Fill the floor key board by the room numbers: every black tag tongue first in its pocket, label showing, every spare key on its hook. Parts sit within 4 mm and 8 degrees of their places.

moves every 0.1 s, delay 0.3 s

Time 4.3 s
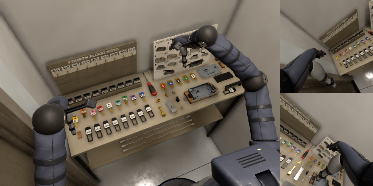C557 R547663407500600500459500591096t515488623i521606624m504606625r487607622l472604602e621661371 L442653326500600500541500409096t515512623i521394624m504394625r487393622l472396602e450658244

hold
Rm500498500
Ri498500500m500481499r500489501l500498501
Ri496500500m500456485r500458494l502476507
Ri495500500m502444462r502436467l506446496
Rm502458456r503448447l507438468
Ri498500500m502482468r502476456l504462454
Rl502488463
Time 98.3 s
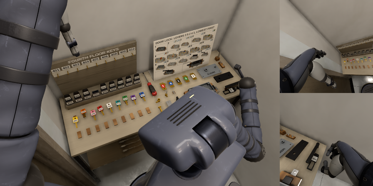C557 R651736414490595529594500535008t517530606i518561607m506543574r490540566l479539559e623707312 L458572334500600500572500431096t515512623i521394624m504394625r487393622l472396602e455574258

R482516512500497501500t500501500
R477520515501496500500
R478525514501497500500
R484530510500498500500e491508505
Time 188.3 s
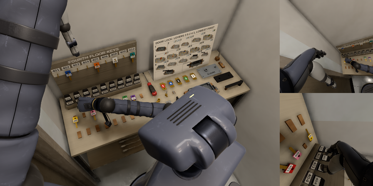C557 R428734383478573565405499468023t515520625i515573625m507543574r490540566l478539559e536714362 L458572334500600500572500431096t515512623i521394624m504394625r487393622l472396602e455574257

R482519484482500494500e475485497
R488513490488500496500e483487503
R493507495493501498500e490491504
hold
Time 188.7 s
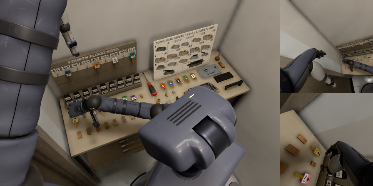C557 R418745374488592537405499469023t515520625i515573625m507543574r490540566l478539559e523708359 L458572334500600500572500431096t515512623i521394624m504394625r487393622l472396602e455574257

R500500499499500500500
hold
hold
hold
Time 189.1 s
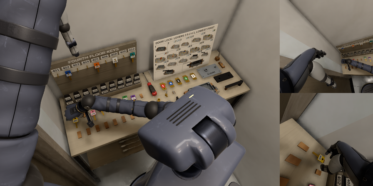C557 R415748372491596528405500470023t515520625i515573625m507543574r490540566l478539559e521706360 L458572334500600500572500431096t515512623i521394624m504394625r487393622l472396602e455574258

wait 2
R494511502e494493504
R488521503501501499500e488486506
R490523503e489487505
R496518501e495493503
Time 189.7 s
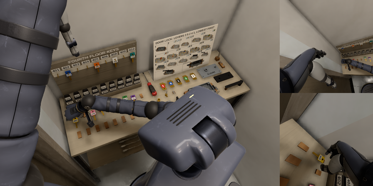C557 R415749372491596528405499470023t515520625i515573625m507543574r490540566l478539559e520705361 L458572334500600500572500431096t515512623i521394624m504394625r487393622l472396602e455574258

R500510500e499497502
R501503500
hold
hold
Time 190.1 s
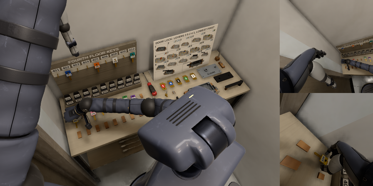C557 R412757373492596529404501471023t515520625i515573625m507543574r490540566l478539559e517701363 L457572334500600500572500431096t515512623i521394624m504394625r487393622l472396602e455574257

Rt500505500i500496500
Rt500506500
Ri500495500
Rt500505500i500495500
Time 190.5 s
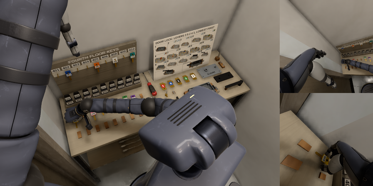C557 R412758373492595529404501471023t515520625i515573625m507543574r490540566l478539559e517701363 L458572334500600500572500431096t515512623i521394624m504394625r487393622l472396602e455574257

Rt500505500
Rt500505500i500498500
Rt501503499i501496499
Rt501506498i501492498m500500497r500500497l501501498
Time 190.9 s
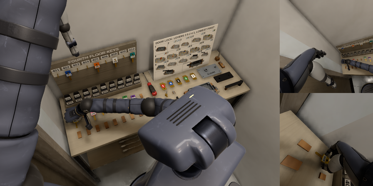C557 R412758373492595529404501471014t515527625i515568625m507543574r490540566l478539559e517701363 L458572334500600500572500431096t515512623i521394624m504394625r487393622l472396602e455574257

R500498500
R500487500t500508498i500492498m500500497l501501497
R501474502502500501500m500500497r500500497
R505466508509499504500m500500497l500500498
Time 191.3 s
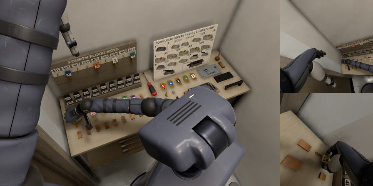C557 R412757373492596529404501471012t515528624i515567625m507543572r490540564l479539558e517701363 L458572334500600500572500431096t515512623i521394624m504394625r487393622l472396602e455574257

R510465516517499507500m500500497r500500497l500500498
R513465520522499508500m500500497r500500497l500500498
R514465522525499509500
R514466522526499509500m500500497r499501498l500501498
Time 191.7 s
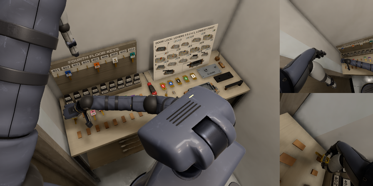C557 R414744376486590541405499470012t515528624i515567625m507543568r491540561l479540555e522702368 L458572334500600500572500431096t515512623i521394624m504394625r487393622l472396602e455574257

R514467522526499509500
R513467523525498509500
R514468524525498509500m500501499r500502499l500501499
R514468525526499509500
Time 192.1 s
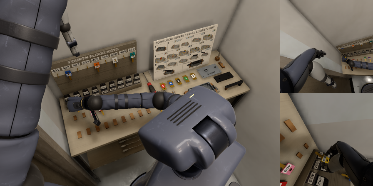C557 R419728387475567570405498468012t515528624i515567625m507543565r490541558l479541553e532704374 L458572334500600500572500431096t515512623i521394624m504394625r487393622l472396602e455574257

R513468525526499509500
R509471527525499509500
R505475529523499508500
R499484527519499506500
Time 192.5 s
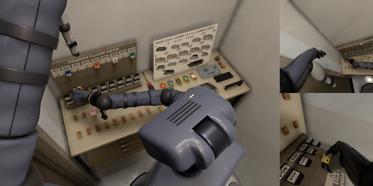C557 R425713398467532589406499465013t515528624i515567625m507544564r490542557l478542552e541704379 L458572334500600500572500431096t515512623i521394624m504394625r487393622l472396602e455574257

R494491523513500505500
R495497513507500503500
R498499504
hold
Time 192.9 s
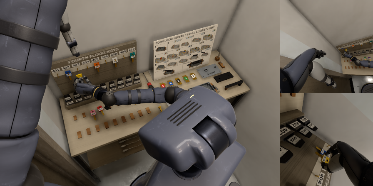C557 R425704410464504593407500464013t515528624i515567625m507544564r490542557l478542552e544704381 L458572334500600500572500431096t515512623i521394624m504394625r487393622l472396602e455574257

hold
R498501506501501501500
R496503511502502501500
R495504514e494498500
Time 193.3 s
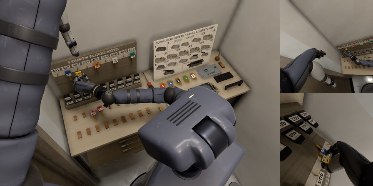C557 R425704411464501593407500464013t515528624i515567625m507544564r490542557l478542552e544704380 L458572334500600500572500431096t515512623i521394624m504394625r487393622l472396602e455574257

R494503513e494496502
R495502513e495496501
R496503510500500501500e496498500
R498502506
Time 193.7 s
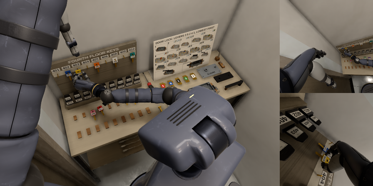C557 R423705416466499594406500466013t515528624i515567625m507544564r490542557l478542552e542704380 L458572334500600500572500431096t515512623i521394624m504394625r487393622l472396602e455574258

R499502502
hold
hold
hold
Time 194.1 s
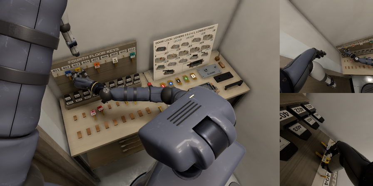C557 R422706419466499594406499466013t515528624i515567625m507544564r490542557l478542552e541703380 L458572334500600500572500431096t515512623i521394624m504394625r487393622l472396602e456574258

R501499498
R501498497500499500500
R501498499
R500500502
hold
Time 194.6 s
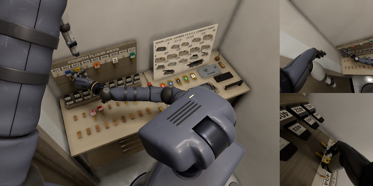C557 R422706419465499594406499465013t515528624i515567625m507544564r490542557l478542552e541703380 L458572334500600500572500431096t515512623i521394624m504394625r487393622l472396602e456574258

R499501500
R500501500
hold
hold
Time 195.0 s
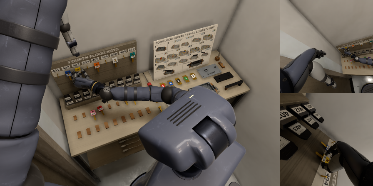C557 R422706419465499594406499465013t515528624i515567625m507544564r490542557l478542552e541703380 L458572334500600500572500431096t515512623i521394624m504394625r487393622l472396602e456574258

hold
Rt500504499i501496499
Rt501500500i500499500
Rt500498500i500502500
Rt500497500i500503500
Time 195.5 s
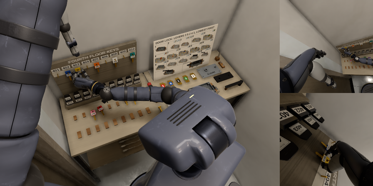C557 R422706419465499594406499465013t515528624i515567625m507544564r490542557l478542552e541703380 L458572334500600500572500431096t515512623i521394624m504394625r487393622l472396602e456574258

Rt500496500i500504500
Rt500495500i500504500m500499503r500500502l500500502
Rm500499506r500500503l500498504
Rr500500504l500499503
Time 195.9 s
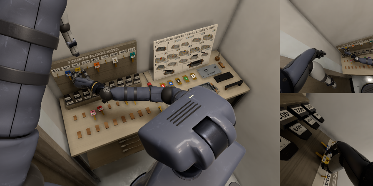C557 R422706419465499594406499465017t515525624i515570625m507544564r490542557l478542552e541703380 L458572334500600500572500431096t515512623i521394624m504394625r487393622l472396602e456574258

Rm499500506r500500504l501498504
Rm499500505r500497504
Rm500500502r500498504l501499503
Rm500500502r500499503
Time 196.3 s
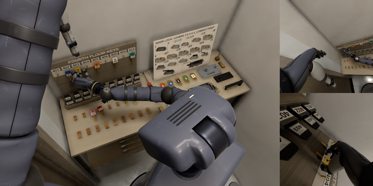C557 R422706419465499594406499465022t515521624i515573625m507543570r490542561l478540556e541703380 L458572334500600500572500431096t515512623i521394624m504394625r487393622l472396602e456574258

hold
Rl500500501
Rm500501501
Rt500505500i500495500
hold
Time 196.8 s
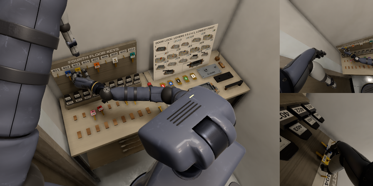C557 R422706419465499594406499465022t515521624i515573625m506543574r490540566l479539559e541703380 L458572334500600500572500431096t515512623i521394624m504394625r487393622l472396602e456574258

Rt500505500i500495500
Rt500504500i500495500
Rt500504500i500495500
Rt500501500i500497500
Rt501504499i501496499m500500499l500500499
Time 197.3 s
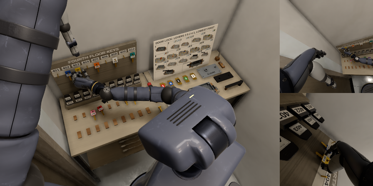C557 R422706419465499594406499465015t515526624i515568625m506544574r490540566l479539560e541703380 L458572334500600500572500431096t515512623i521394624m504394625r487393622l472396602e456574258

Rt501507498i501493498m500500497r500500497l501500497
hold
Rt501508498i501492498m500500497r500500497
Rm500500497r500500497l500500497
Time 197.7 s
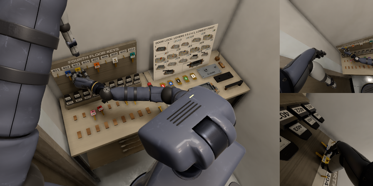C557 R422706419465499594406499465013t515527624i515566625m506544573r490540565l479539559e541703380 L458572334500600500572500431096t515512623i521394624m504394625r487393622l472396602e456574258

Rm500500497
Rm500500497r500500497
R500499499500499500500m500500497r500500497l500501498
R501498497
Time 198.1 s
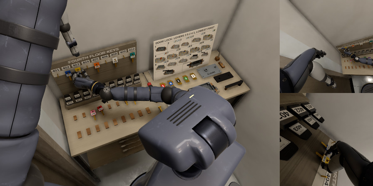C557 R422706419465499594406499465013t515527624i515566625m506544569r490540561l479539555e541703380 L458572334500600500572500431096t515512623i521394624m504394625r487393622l472396602e456574258

Rm500500497r500501498
R500500500
Rm500501498r499501499l500501499
R499501501
